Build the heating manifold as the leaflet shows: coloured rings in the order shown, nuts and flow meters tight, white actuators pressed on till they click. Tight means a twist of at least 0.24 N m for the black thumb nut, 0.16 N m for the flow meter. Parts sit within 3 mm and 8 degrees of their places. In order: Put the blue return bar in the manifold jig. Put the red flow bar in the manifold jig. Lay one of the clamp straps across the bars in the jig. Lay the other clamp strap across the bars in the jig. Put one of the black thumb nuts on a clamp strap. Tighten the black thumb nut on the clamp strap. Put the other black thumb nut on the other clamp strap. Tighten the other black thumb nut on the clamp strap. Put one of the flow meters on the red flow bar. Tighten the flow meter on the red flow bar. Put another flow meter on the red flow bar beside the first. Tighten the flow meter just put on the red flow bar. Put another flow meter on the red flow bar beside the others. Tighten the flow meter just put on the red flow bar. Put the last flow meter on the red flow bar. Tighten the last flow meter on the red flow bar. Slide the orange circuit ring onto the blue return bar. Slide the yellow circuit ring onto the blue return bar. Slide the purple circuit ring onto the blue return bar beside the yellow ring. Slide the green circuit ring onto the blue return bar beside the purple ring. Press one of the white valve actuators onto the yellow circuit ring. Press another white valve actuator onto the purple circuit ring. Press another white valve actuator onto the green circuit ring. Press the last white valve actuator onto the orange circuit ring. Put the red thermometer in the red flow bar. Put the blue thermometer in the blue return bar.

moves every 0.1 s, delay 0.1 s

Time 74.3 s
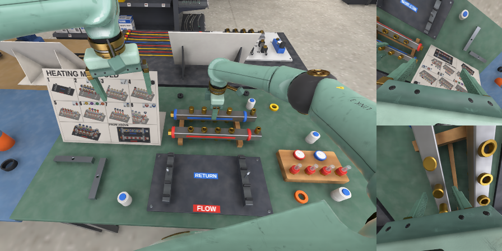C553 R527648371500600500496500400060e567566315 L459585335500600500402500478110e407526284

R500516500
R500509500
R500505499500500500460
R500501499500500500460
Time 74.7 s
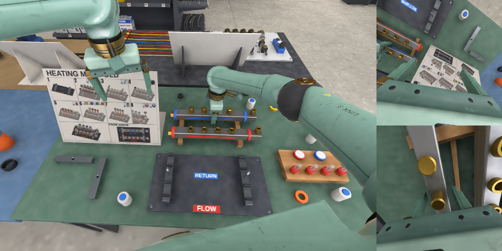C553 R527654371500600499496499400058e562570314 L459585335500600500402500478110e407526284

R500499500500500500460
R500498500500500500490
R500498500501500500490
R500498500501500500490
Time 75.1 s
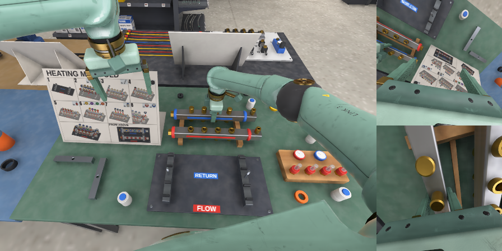C553 R527655370500600499496499400036e562571314 L459585335500600500402500478110e407526284

hold
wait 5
R500497500
R500496500
hold
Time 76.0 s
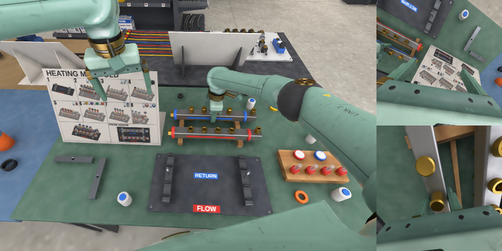C553 R527655370500600500496500400036e562570313 L459585335500600500402500478110e407526283

hold
hold
R500486499
R500473499e515483506
R500458498
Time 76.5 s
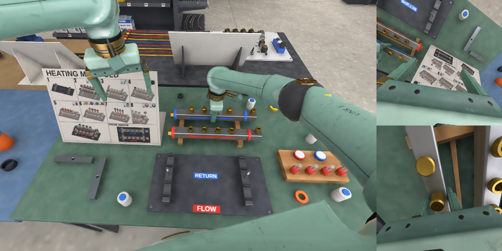C553 R527653370500600500496500400036e563570314 L459585334500600500402500478110e407526283

R499446494
R497446482499500501500
R496456467
R495474454
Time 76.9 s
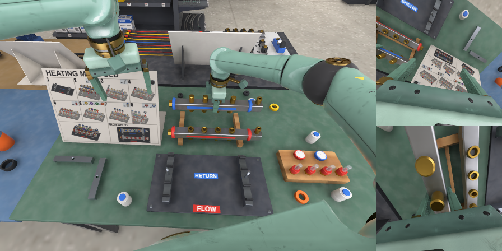C553 R526634368500600500496500400036e574558315 L459585334500600500402500478110e407526283

R494487446
R493495441499500500500e523492493
R492497441e518493494
R492497441e513496495
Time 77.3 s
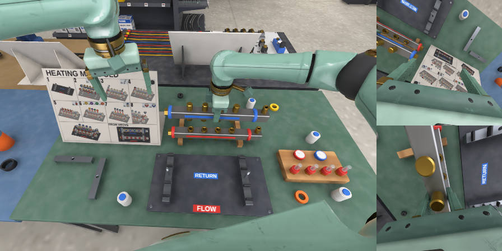C553 R524628347500600501495501400036e586554313 L459585334500600500402500478110e406526283

R493499442e509499496
R494508445e504505497
R494519453e499513498
R496525468499500500500e496517498
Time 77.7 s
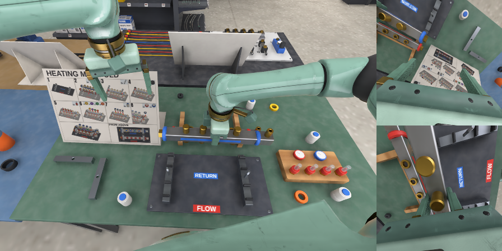C553 R521630324500600501495501400036e591554311 L459585335500600500402500478110e407526284

R498524485499500500500e496516498
R499515494e497509499
R500505497e499503500
Re500499500
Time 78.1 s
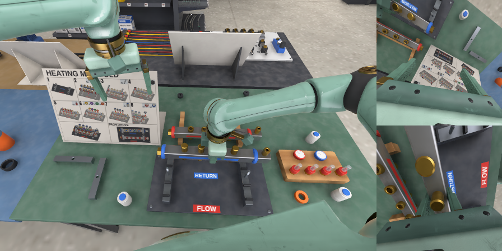C553 R520640315500600500495500400036e589561310 L459585334500600500402500478110e407526283

hold
hold
hold
hold
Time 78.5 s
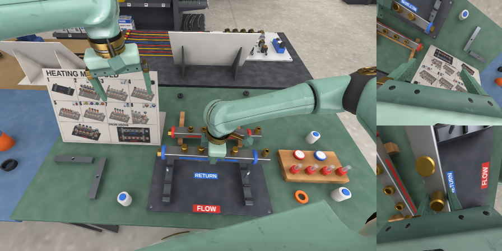C553 R520641315500600500495500400036e589561310 L459585335500600500402500478110e407526283

hold
hold
R500498498
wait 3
R499507499501499500500
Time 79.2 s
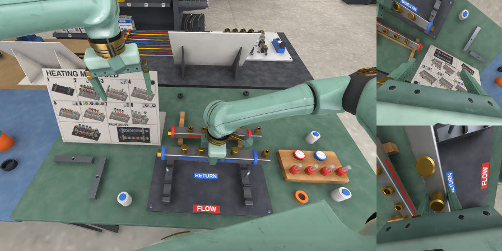C553 R520641315500600500495500400036e589561310 L459585335500600500402500478110e407526283

R498517498501498500500
R498517498
R499511499
R500508499
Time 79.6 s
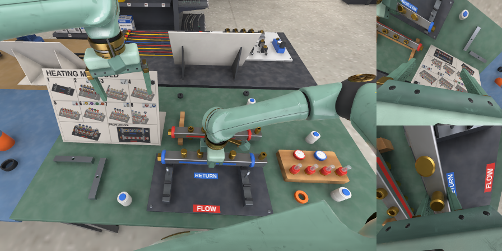C553 R519648314500600500497500400036e588565309 L459585335500600500402500478110e407526283

R501508499
R500503499
hold
hold
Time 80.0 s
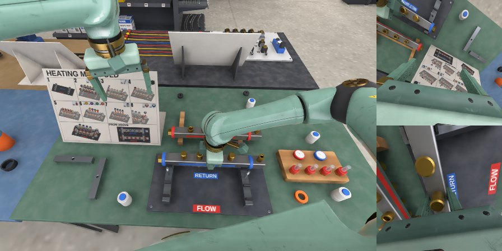C553 R519651314500600500496500400036e587567309 L459585335500600500402500478110e407526284

R500503499500500500514
R500503499500500500512
hold
hold
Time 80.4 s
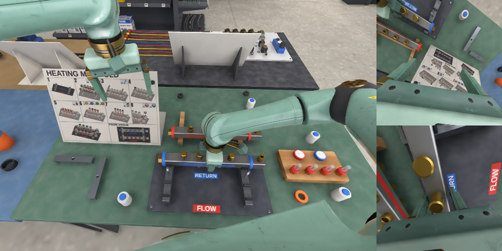C553 R519652314500600500496500400048e587568309 L459585335500600500402500478110e407526284

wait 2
R500490500
R500479500501500500512
R500466500
R501458503500500500500
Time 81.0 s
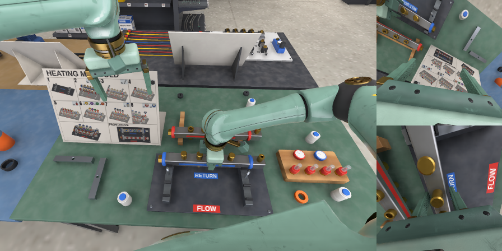C553 R519648314500600501496501400053e588565309 L459585335500600500402500478110e407526284

R503460515
R506468530
R509476541
R510483547
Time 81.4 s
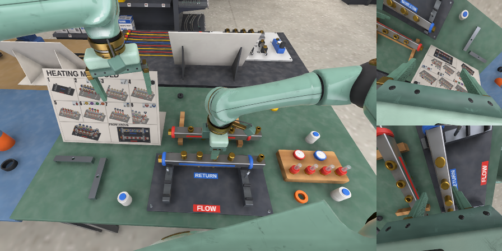C553 R521632321500600501496501400060e591556311 L459585335500600500402500478110e407526284

R510489549500501500500
R509494547500501500500
R507506532
R504516517
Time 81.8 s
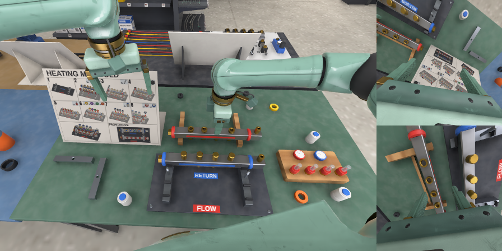C553 R525627341500600500495500400060e590553312 L459585335500600500402500478110e407526284

R502515507
R501508502
hold
hold
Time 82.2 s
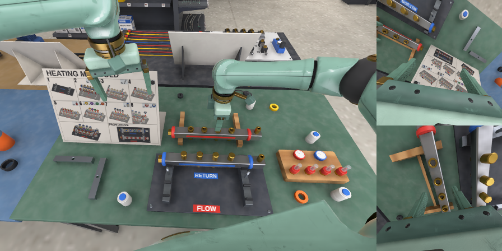C553 R526632346500600500495500400060e588556312 L459585335500600500402500478110e407526284

hold
hold
hold
R498511501
R497522503500499500500
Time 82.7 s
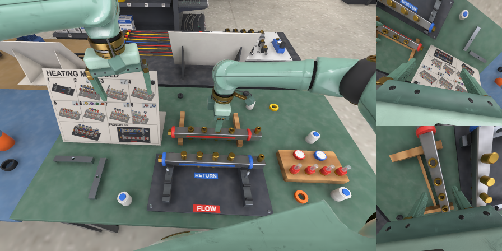C553 R526633346500600500495500400060e588556312 L459585335500600500402500478110e407526284

R498528502
R499529501
R500529500
R500527499
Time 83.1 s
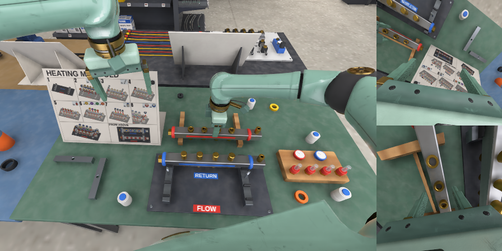C553 R525645347500600499496499400060e584562312 L459585335500600500402500478110e407526284

R500523500
R500517500
R500509500
R500504499501500500460
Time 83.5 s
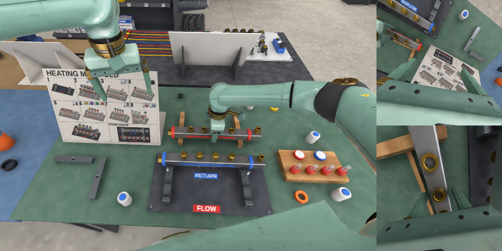C553 R525654347500600500496500400060e582568311 L459585335500600500402500478110e407526284

R500500500501500500460
R500499500500500500460
R500498501500500500464
hold
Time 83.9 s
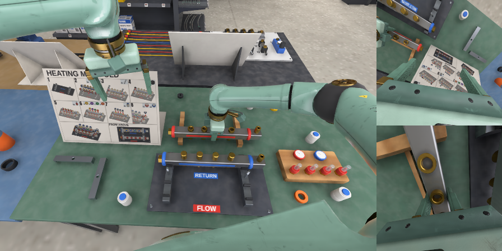C553 R525655347500600500496500400036e581569311 L459585335500600500402500478110e407526284

R500498500
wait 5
R500497501
hold
hold
R500497499
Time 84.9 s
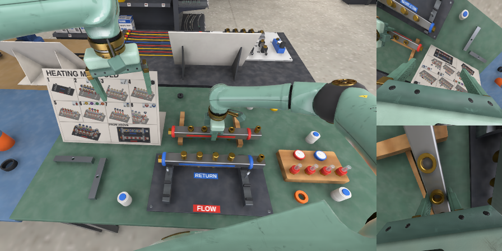C553 R525655347500600500496500400036e581569311 L459585335500600500402500478110e407526283

Re500495502
hold
hold
R500486499
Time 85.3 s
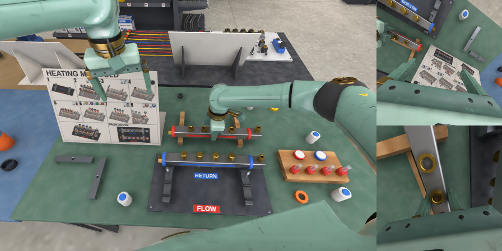C553 R525655347500600500496500400036e581568311 L459585335500600500402500478110e407526283

R500474499
R500459499
R499446496
R498442489
